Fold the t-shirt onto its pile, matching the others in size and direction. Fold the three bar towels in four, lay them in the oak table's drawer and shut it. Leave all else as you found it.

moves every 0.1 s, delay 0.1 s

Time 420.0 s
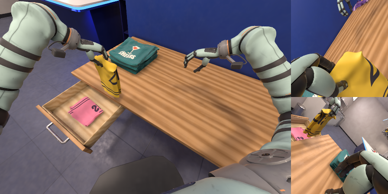C553 R554570343479597511414476544036t513515604i518563605m504564606e621565276 L454566338507600505418509443000t514463602i517449605m503452605e396560270 E485545

L483498495501491499500
L482499494500490500500
L482499494500489500500
L481499495500488499500
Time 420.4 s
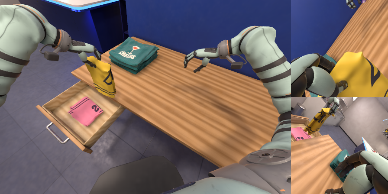C553 R555569343479597511414476544036t513515604i518563605m504564606e622565276 L447566336507600507428510431000t514463602i517449605m503452605e390560265 E485545

L479499495501488499500
L478499495501487500500
L478499495500487500500
L478500495500486500500
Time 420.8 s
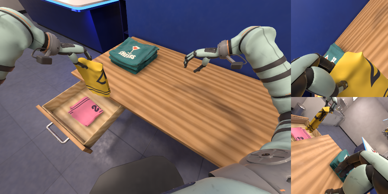C553 R555569343479597511414476544036t513515604i518563605m504564606e622565276 L438567335506599509443511419000t514463602i517449605m503452605e385560258 E485545

L478500496501485500500
L478500497501485499500e492502489
L478500498500485499500e494502490
L477500498500484500500t502482491
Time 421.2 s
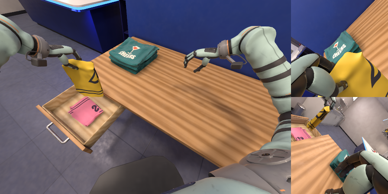C553 R555569343479597511414476544036t513515604i518563605m504564606e622565276 L428567334505599511463512408000t514463602i517449605m503452605e380560253 E485545

L477501498501484501500
L478502499501484501500
L478502500500483500500
L477503500500483500500
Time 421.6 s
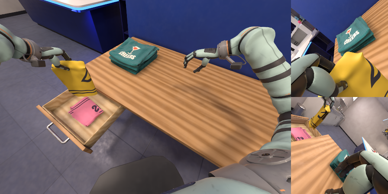C553 R555570343479597511414476544036t513515604i518563605m504564606e622565276 L418569334502599513487513402000t513463602i517449605m503451605e377559249 E485545

L477503500500483500500
L478503500501483500500
L478504501501483501500
L479505502500484501500
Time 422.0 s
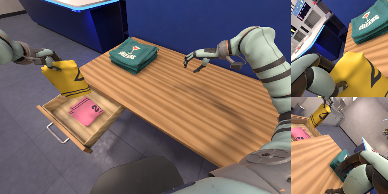C553 R555570343479597511414476544036t513515604i518563605m504564606e622565276 L408571335499599513513513402000t513463602i517450605m503451605e376558246 E485545

L479505503500484500500
L480505504501483500500
L481506504501483501500
L481506505500484501500
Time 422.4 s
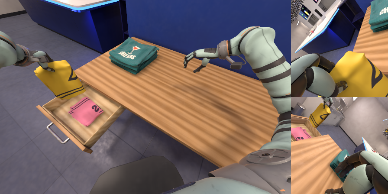C553 R555570343479597511414476544036t513515604i518563605m504564606e622565276 L399574337495599513537513408000t513463602i517450605m503451605e376558247 E485545

L481507506500485500500
L481509507500485500500
L480511509500485501500
L480513510501486501500
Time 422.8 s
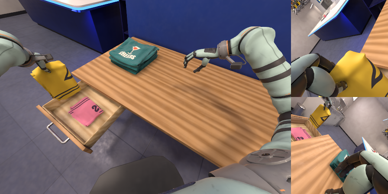C553 R555570343479597511414476544036t513515604i518563605m504564606e622565276 L390578340493599511558513419000t513463602i517450605m503451605e379559251 E485545

L481516509501486501500
L484517507500486501500
L488518506500488500500
L492518504500490500500
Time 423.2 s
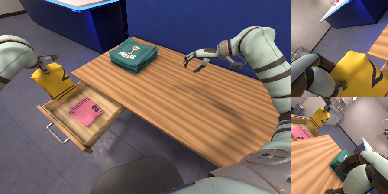C553 R555570343479597511414476544036t513515604i518563605m504564606e622565276 L382586344490599509573513433000t513463602i517450605m503451605e382562255 E485545

L495519502500491501500
L497521501501494501500m501509496
L498523500
L499523499500499500500
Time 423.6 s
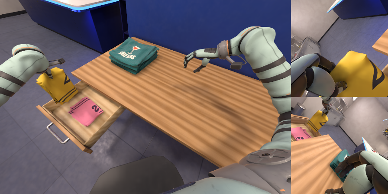C553 R555570343479597511414476544036t513515604i518563605m504564606e622565276 L380596346489599508580514442000t512463602i517450605m504451605e385566256 E485545

L500521498
L500512499
L500503499501500500500
hold
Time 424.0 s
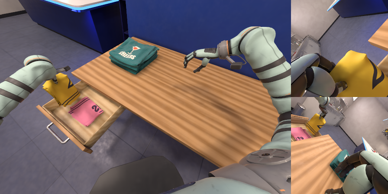C553 R555570343479597511414476544036t513515604i518563605m504564606e622565276 L380603346489599508581514442000t513463602i517450605m504451605e385569256 E485545

hold
hold
hold
hold
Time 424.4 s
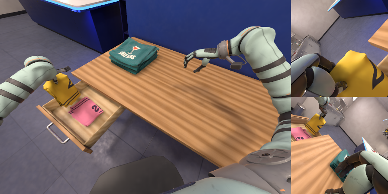C553 R555570343479597511414476544036t513515604i518563605m504564606e622565276 L380603346489599508581514442000t513463602i517450605m504451605e385569256 E485545

hold
hold
hold
hold
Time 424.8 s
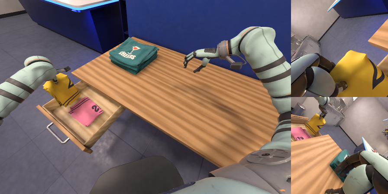C553 R555570343479597511414476544036t513515604i518563605m504564606e622565276 L380603346489599508581514442000t513463602i517450605m504451605e385569255 E485545

hold
hold
L502504497500501500500
L505509496
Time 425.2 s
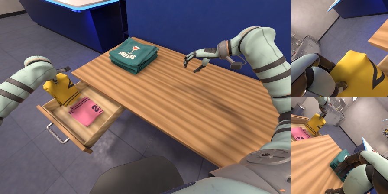C553 R555570343479597511414476544036t513515604i518563605m504564606e622565276 L380604346489599508580514442000t513463602i517450605m504451605e385570255 E485545

L506512495500502500500
L508513494
L510513492500501500500
L512512491501501501500
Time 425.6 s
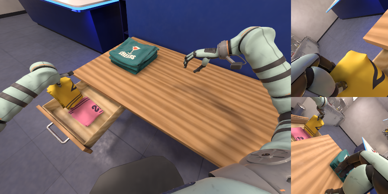C553 R555570343479597511414476544036t513515604i518563605m504564606e622565276 L383610344489599508579514440000t513463602i517450605m504451605e385573253 E485545

L514512489501500501500
L516511488501499501500
L518512487501499501500
L519512487501499502500
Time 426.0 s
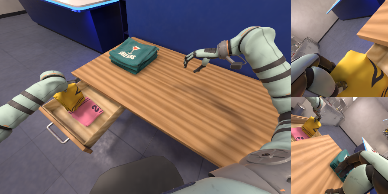C553 R555570343479597511414476544036t513515604i518563605m504564606e622565276 L390616340487599510579516441000t513463602i517450605m504451605e386578251 E485545

L519513487502499502500
L519514486502499502500e504512497
L519515486501499502500
L518516487501500502500
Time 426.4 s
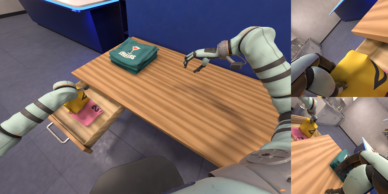C553 R555569343479597511414476544036t513515604i518563605m504564606e622565276 L398622334484598513579521442000t513463602i517450605m504451605e388584248 E485545

L517516488501500502500
L517517487501499502500
L517517488502499502500
L516517488502499502500
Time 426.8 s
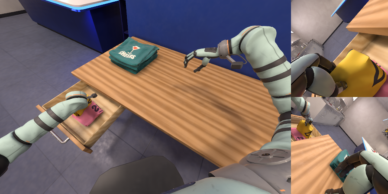C553 R555569343479597511414476544036t513515604i518563605m504564606e622565276 L406630329480597514579524443000t513463602i517450605m504451605e392590246 E485545

L515516488501500502500
L515516489501500502500e508509498
L513515490502500502500
L512515491502500502500
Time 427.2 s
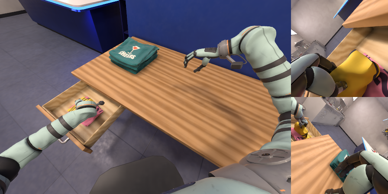C553 R555569343479597511414476544036t513515604i518563605m504564606e621565276 L413638325477596517578528444000t513463602i517450605m504451605e395595245 E485545

L510515492
L509513493500500501500
L507512494
L505510495
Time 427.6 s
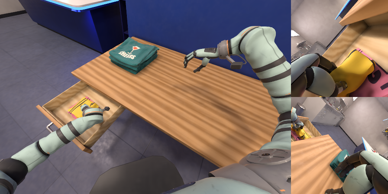C553 R554570343479597511414476544036t513515604i518563605m504564606e621565276 L417644322475595517577531444000t513463602i517450605m504451605e399599244 E485545

L503505497
hold
hold
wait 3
L498499499
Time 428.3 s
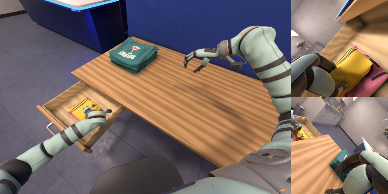C553 R554570343479597511414476544036t513515604i518563605m504564606e621565276 L418647321475595518577531444000t513463602i517450605m504451605e399600243 E485545

hold
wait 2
L499498500501500500500t503484493i500515494m500508496
L498498500t501495498i500508497m500504498
L497498500t500508502i500499500m499497500
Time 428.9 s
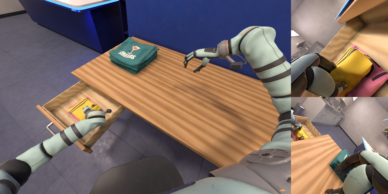C553 R554570343479597511414476544036t513515604i518563605m504564606e621565276 L418647321475595518577531445000t513463602i518450605m504451605e399600243 E485545

L497498501t500511503i499498500
L497498501t500516503i500493501m499493500
L498497500t500509501i500496500m500497500
L498497500t500508500i500493500m500494500
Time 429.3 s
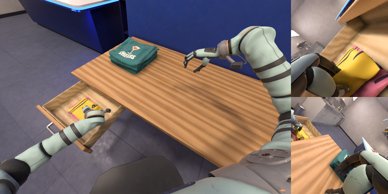C553 R554570343479597511414476544036t513515604i518563605m504564606e621565276 L417647322475595518577531445016t513475605i518446605m503446605e399599243 E485545

L498498501t500501500i500499500m500499500
L497498501t500505500i500494500m500494500
Lt500502500i500498500m500498500e498496504
L498498500t500506500i500494500m500493500
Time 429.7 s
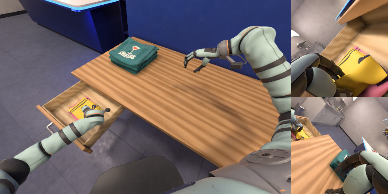C553 R554570343479597511414476544036t513515604i518563605m504564606e621565276 L416646322475595518577531445025t513480605i518442605m503442605e398598244 E485545

L499498500
L506499494499500499500i500496500
L514500488498500498500
L520500486498500497500
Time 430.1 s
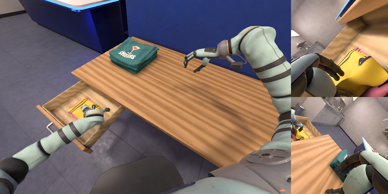C553 R555569343479597511414476544036t513515604i518563605m504564606e621565276 L418646321476596517578530444035t513484605i518437605m503436605e399600243 E485545

L523499485498500496500
L524496483497500496500
L524490484497500496500e512511495
L518479489498502497500e507505498
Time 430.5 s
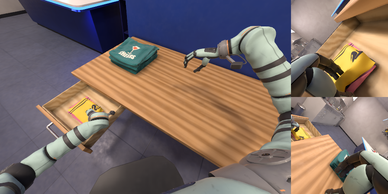C553 R554569343479597511414476544036t513515604i518563605m504564606e621565276 L428645314481597514579523443036t513484605i518436605m503436605e404605240 E485545

L511469494499505499500e501501500
L506462497500507500500e498497502
L503459500500509500500t500501500e495495505
L503459502499512500500e490489508
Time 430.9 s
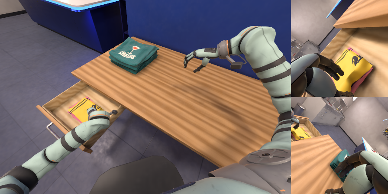C553 R554570343479597511414476544036t513515604i518563605m504564606e621565276 L433631312485598514574521436036t513484605i518436605m503436605e403605241 E485545

L503462503499514500500e486484510
L503464504499516499500
L504466504499516499500t500501500i500499500
L505466505499516499500
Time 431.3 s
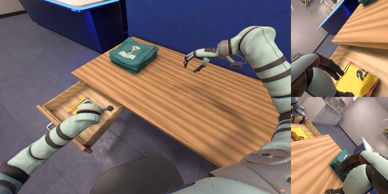C553 R554570343479597511414476544036t513515604i518563605m504564606e621565276 L435615314489598515558519421036t513485605i518436605m503436605e397597244 E485545

L506467507499516499500m500499500
L508469507499516499500e487476513
L509471508499516499500
L511472510500516500500
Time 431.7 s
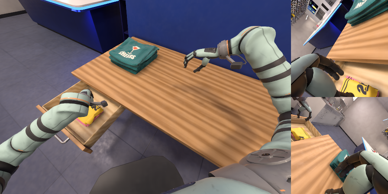C553 R554570343479597511414476544036t513515604i518563605m504564606e621565276 L439601318493598516537517409038t513486605i518435605m503435605e392587250 E485545

L513473511500516500500
L515475512500515499500
L516476514501514499500t500501500i500499500
L517478515501513500500
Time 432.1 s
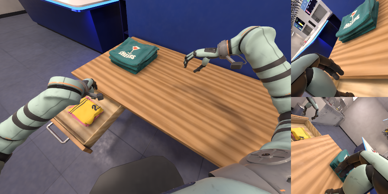C553 R554569343479597511414476544036t513515604i518563605m504564606e621565276 L445591323497599517515517403038t513486605i518435605m503435605e392580257 E485545

L518480515500512500500
L518482514500511499500
L517484513501511499500m500499500
L515486512501510499500
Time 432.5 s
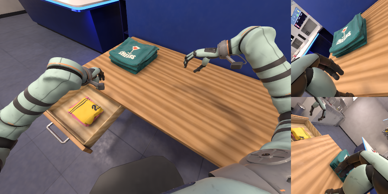C553 R554570343479597511414476544036t513515604i518563605m504564606e621565276 L453583330500599517497517401039t512487605i518435605m503435605e396576264 E485545

L512489510501508499500
L507493505500504500500
L502497500500501500500
hold
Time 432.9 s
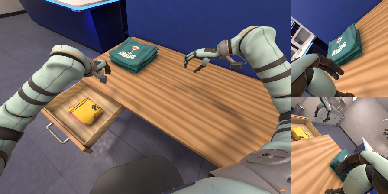C553 R554570343479597511414476544036t513515604i518563605m504564606e621565276 L458579334502599517487517402040t512487605i518435605m503434605e399574267 E485545

hold
hold
B500497495
B501491484
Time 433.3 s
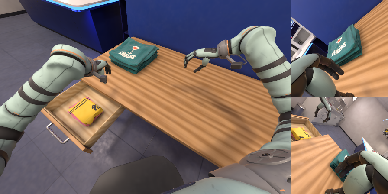C553 R555569343479597511414476544036t513515604i518563605m504564606e622565276 L458579334503599517487517402040t512487605i518435605m503434605e400574267 E485545

B502484473
B502477463
B502471453
B503466445
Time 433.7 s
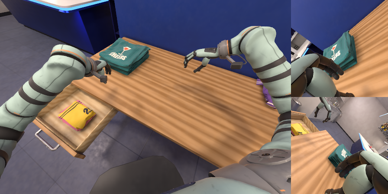C553 R555569343479597511414476544036t513515604i518563605m504564606e626565274 L458580334503598517487517402040t512487605i518435605m503434605e403574270 E485545

B503461437
B503458431
B502455427
B502453424
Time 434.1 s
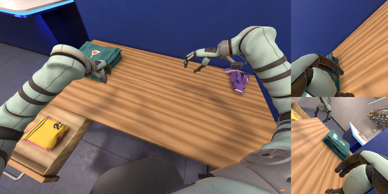C553 R555569343479597511414476544036t513515604i518563605m504564606e626565273 L458580334503599517487517402040t512487605i518435605m503434605e404574270 E485545

B503453423
B503453423
B502454426
B502457430
